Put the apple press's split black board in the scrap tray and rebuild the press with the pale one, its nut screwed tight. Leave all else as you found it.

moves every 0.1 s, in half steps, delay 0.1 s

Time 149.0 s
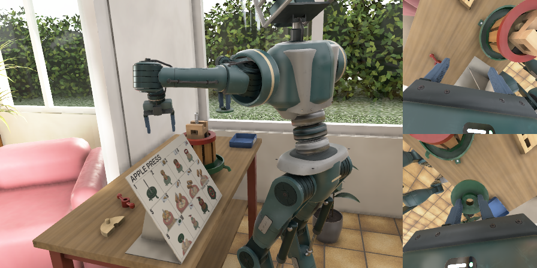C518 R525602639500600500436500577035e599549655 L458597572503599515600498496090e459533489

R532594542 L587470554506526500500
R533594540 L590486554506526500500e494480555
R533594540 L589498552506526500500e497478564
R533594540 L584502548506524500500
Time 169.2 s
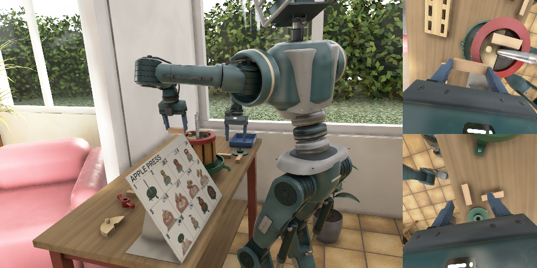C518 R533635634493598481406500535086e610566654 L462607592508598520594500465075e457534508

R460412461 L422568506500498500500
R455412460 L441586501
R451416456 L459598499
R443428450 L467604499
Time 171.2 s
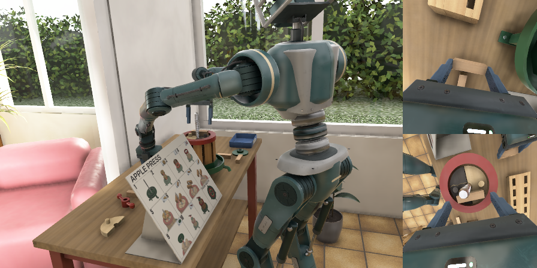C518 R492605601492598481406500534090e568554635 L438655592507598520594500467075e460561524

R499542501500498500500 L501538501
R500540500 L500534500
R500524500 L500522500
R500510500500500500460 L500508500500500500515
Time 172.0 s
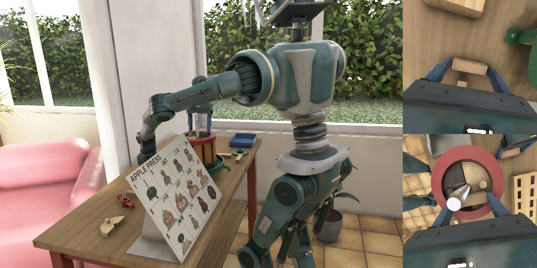C518 R492614601493598480406500534075e568558635 L438663592507598520594500467090e462566526

R500500500500500500490
R500498500500500500490 L500498500
R500484500 L500484500
R503470503 L499468499
R513464518 L496454490
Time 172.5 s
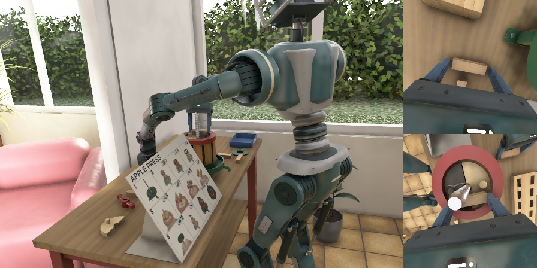C518 R492612601493598480406500534075e568556635 L438661592507598520594500467090e461563525

R526466539 L495448479500504500460
R541478562 L490462465499514501460
R552494576 L486484448499526501460
R555512581 L478494425499536501460
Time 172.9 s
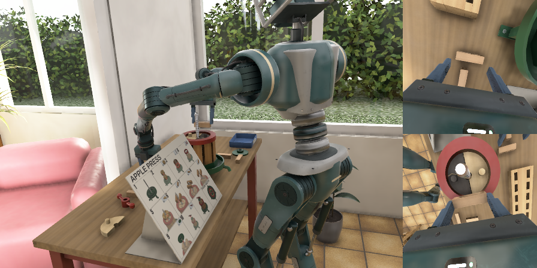C518 R499606611493598480406500534075e577554643 L436652586507598519592501460075e458557516

R552530578 L470498407499540501464
R542554566 L470498399497542503500
R532576553501502499500 L470498399497542503500
R523592536 L470498399499542501500
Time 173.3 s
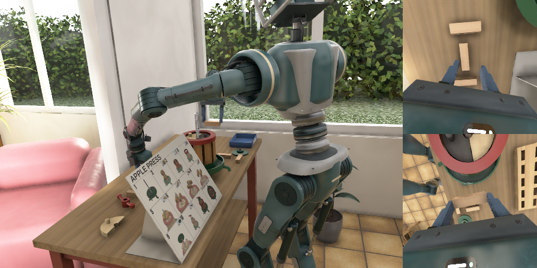C518 R509615627493598480406500534075e588559649 L430651565510598515575502434039e458556502

R516598527 L469498397499542501500
R512598520 L469496397497542503500
R510600518 L467496399497542503500e506488459
R510598518501502501500 L467498399497544503500
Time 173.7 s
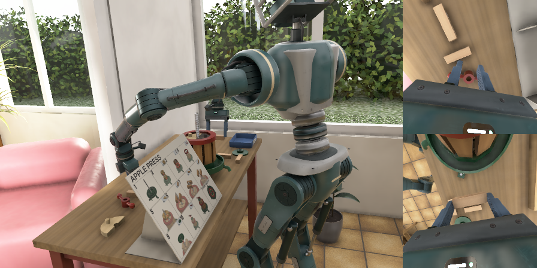C518 R512636633494598480406501534075e590569647 L423650543512599510551502414035e459554490

R510590515 L467498399497544503500
R507568513 L469498397497542503500
R504542507 L467496399497542503500
R503518503 L469496403497542503500
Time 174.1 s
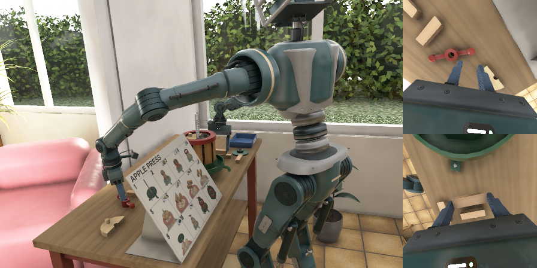C518 R514653636493598480406500535075e590576643 L415650520512599504520501402035e461553482

R501504501 L472498409497538503500
L479498430499528501500
L484498456499518501500
L491500480499510501500
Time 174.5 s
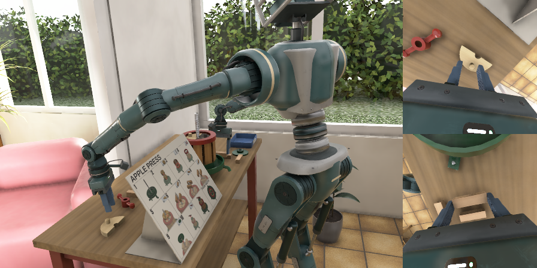C518 R515655636493598481406500535075e590576643 L410649503511599500495500400035e462554479

hold
R500500500 L500500500
hold
R500504500 L499502501
R500518503 L493510504500502500500
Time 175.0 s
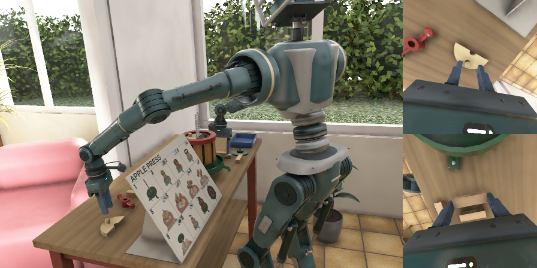C518 R515655636493598481406500535075e590576643 L409649501510599499492500400035e462554479

R501534504 L487520507
R500542503 L489536506500502500500
R500540500 L494546503
R500524500 L499544501
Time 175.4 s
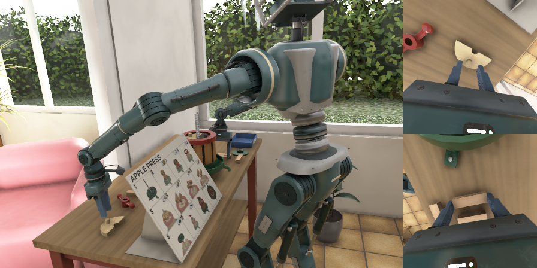C518 R515662637493598480406500535075e588580640 L407655502511599499491500400035e461560486

R500510500 L500534500
L499520501
R500510500500500500515 L499508501500500500466
hold
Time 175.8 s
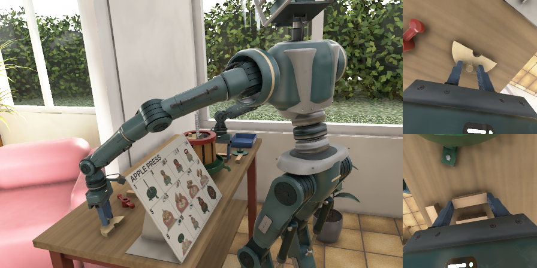C518 R515663637493598480406500535075e587580640 L407661502510599499491500400035e461564489

hold
hold
R500498500
hold
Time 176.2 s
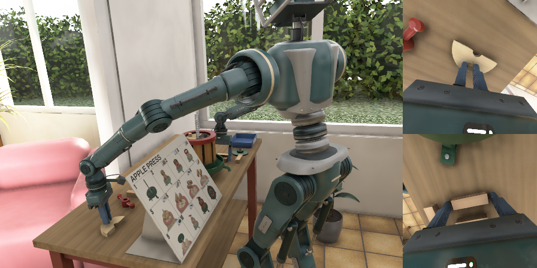C518 R515664636493598480406500535090e587580639 L407661502510599499491500400015e461564489

R500496500 L500496500
R500484500 L500482500
R500466500500500500460 L501464499
R499442499500500500460 L504448501
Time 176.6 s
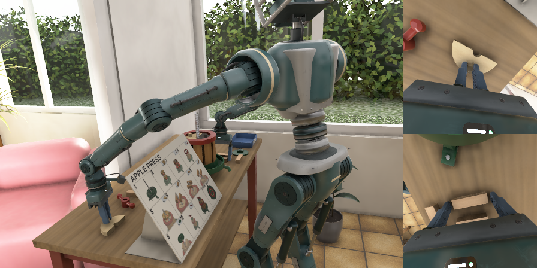C518 R515662637493598480406500535090e588579641 L407659502510599499491500400014e461560486

R497424494500504500460 L509438506500496500500
R493414490500524500460 L513446510500476500500
R490410487500546500460 L514460514501456499500
R487402485499554499500 L520460519501440499500
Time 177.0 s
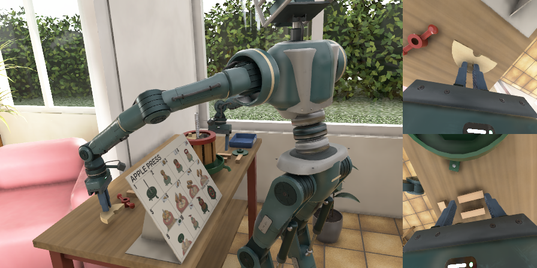C518 R514645635490598482412500547057e593571647 L409647504510600500504500400014e463552477

R487398482500554497500 L527454526500430500500
R487398479500554497500 L530448526500428500500
R487400476499556499500 L530448526500428500500
R485408463499560499500 L530448526499426499500
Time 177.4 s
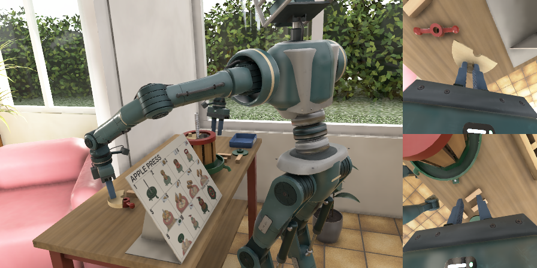C518 R511623631485598488438500579030e593561651 L415636509508599506552500415014e467547468

R485420447500564497500 L530448529500426497500
R485442427500564497500 L529450528501426499500
R484464410500564497500 L529450525500426500500
R486482403499560499500 L530448526500426500500
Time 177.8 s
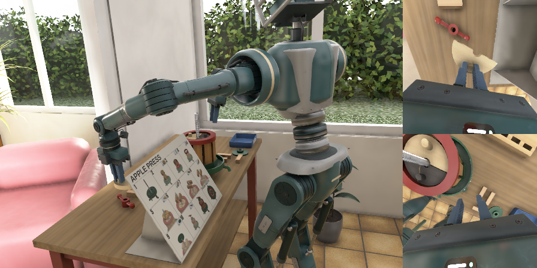C518 R507607618482598496481500598030e586556648 L421625515505599510590500456014e471544461

R488496400499556499500 L529448528500426500500
R489504405500550497500 L527450526500426500500
R489506417501544499500 L529448525500426500500e510500487
R483504442500534500500 L529448525500426500500e508502491
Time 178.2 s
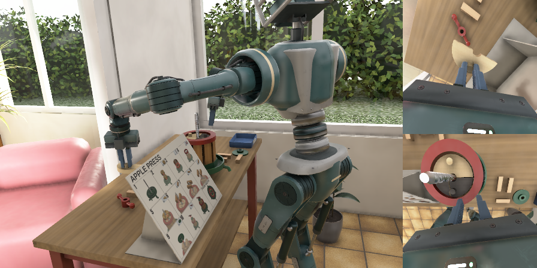C518 R505606597483598504521500598030e573557639 L428613521498599511599501510014e474543457

R478504468499522499500 L529448525500428500500e504502496
R472504492 L529448525500428497500e499500501
R470504505500502500500 L529450525500426497500
R480502506 L530448526500426500500
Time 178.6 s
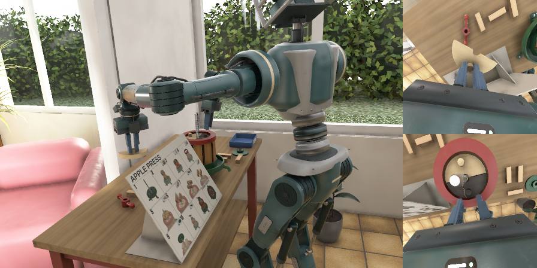C518 R500607591484599506535500594030e567557634 L434602527494599508579500561014e475543457

L530448526500426500500
L529448525500426500500
L529450522500430500500
L526458519500440500500
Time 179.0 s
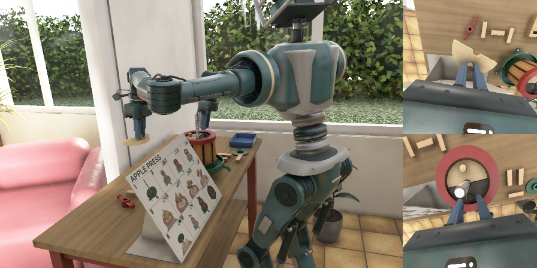C518 R498607591484599506534500594030e567557634 L441590532490599504535500594014e472543460

L519470515500456500500e488492519
L509484508500476500500e493492510
hold
hold
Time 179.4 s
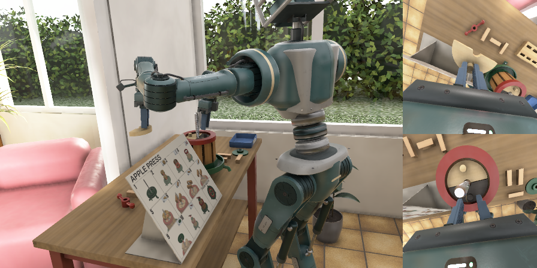C518 R498607591484599506534500594030e567557634 L444585535489599501508500600014e470542463

hold
R500516500
R500534500
R500542500
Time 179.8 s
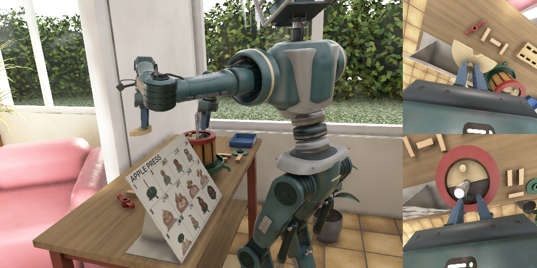C518 R498610591484599506534500594030e567559634 L444585535489599501508500600014e470542463

R500540500500498500500
R499526499
hold
R500500500
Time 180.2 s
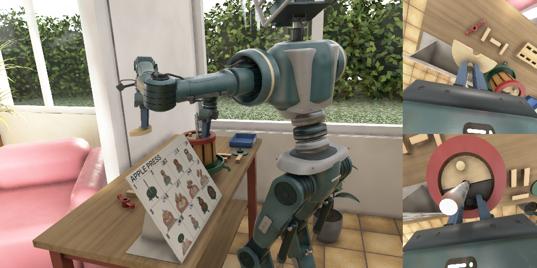C518 R498616591484599506534500594030e567561633 L444585535489599501508500600014e470542463

R500500500500500500470
hold
hold
hold
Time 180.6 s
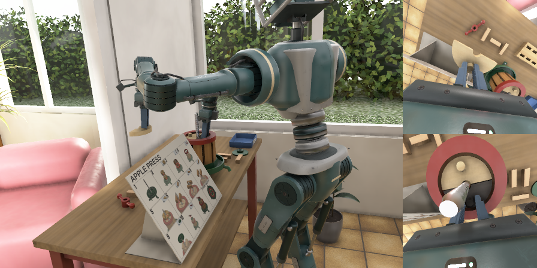C518 R498616591484599506534500594016e567561633 L444585535489599501508500600014e470542463

hold
hold
R500496500 L503500503
R500482500 L514500508
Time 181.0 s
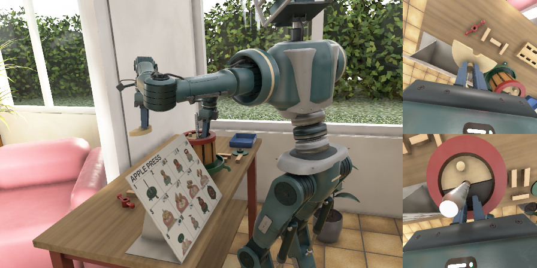C518 R498616591484599506534500594014e567561633 L444585535489599501508500600014e470542463

R501464499 L529500519
R506442500 L550502535
R511430497 L570502548
R528446497 L582502557
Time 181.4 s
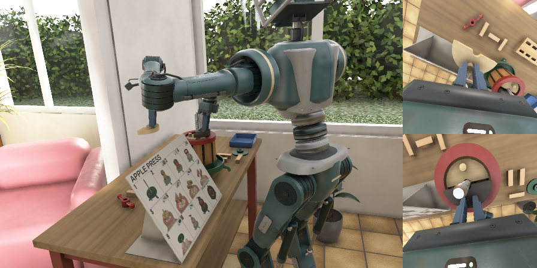C518 R499605591484599506534500594014e567556634 L455585542489599501508500600014e467542467

R541472504 L584502559
R539490538 L586502561
R528498574500500500500 L586502561e467498580
R521502596e534496528 L586504561e472494590
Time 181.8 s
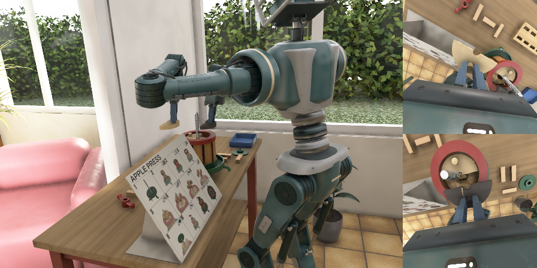C518 R507601599484598506534500594014e575554642 L474586555489599501508500600014e460542483

R520504606 L584504559e478496598
R520504609 L583506558e483498604
R523506609 L582510559
R527514604 L575526558
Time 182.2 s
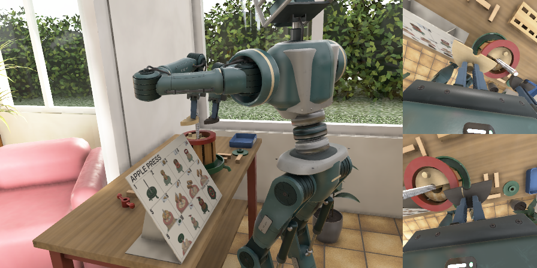C518 R511602622484599506534500594014e589554650 L492587568490599501508500600014e456542506

R533522601501502501500 L562544554
R538532596 L535564545
R543540591 L511576538
R545548586 L501562551
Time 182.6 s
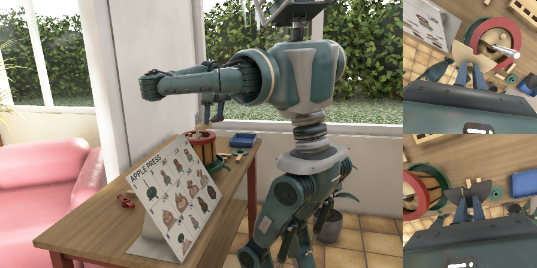C518 R519609644483598506534500594014e603557655 L501600578490600500508500600014e458548521

R548552583 L503540566
R551554583 L505520561
R552554581 L505506544501500501500
R551554580 L502500521
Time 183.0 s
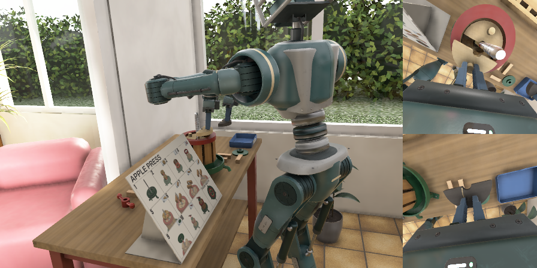C518 R530621662484598506534500594014e615561656 L502606591490599501508500600014e461552531

R551554580
R551554580
R551554580
R551554580
